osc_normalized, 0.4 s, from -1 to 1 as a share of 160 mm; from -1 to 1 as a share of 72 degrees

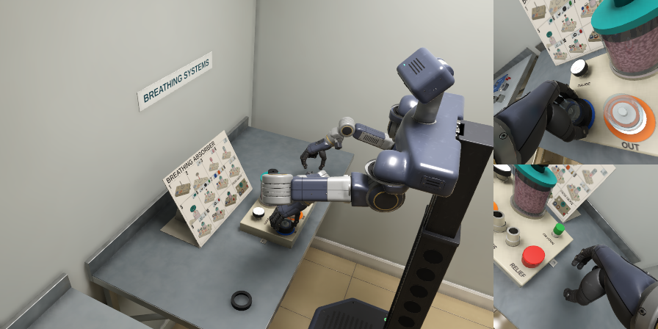R 413 -280 929, 0 1 -100, 97 25 0, 50, tips 15 14 124, 24 79 125, 7 80 125, -9 40 66, -21 39 59. L 397 86 885, 0 0 -100, -88 -48 0, 59, tips 15 -11 124, 21 -84 125, 4 -86 125, -13 -81 122, -27 -82 109. Base. Camera 51 1197 1928, 35 -75 -56, -90 -44 3

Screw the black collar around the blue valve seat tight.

[-0.002, 0.003, 0.002, 0.000, 0.000, 0.000, -0.05, 0.000, 0.000, 0.000, 0.000, 0.000, 0.000, 0.000, 0.000, 0.000, 0.000, 0.000, 0.000, 0.000, 0.000, 0.000, -0.027, -0.002, -0.005, 0.001, 0.001, -0.582, 0.07, -0.002, -0.012, -0.007, -0.003, 0.019, -0.007, -0.003, 0.016, -0.001, -0.001, 0.036, -0.006, 0.000, 0.013, 0.000, 0.000, 0.000, 0.000]
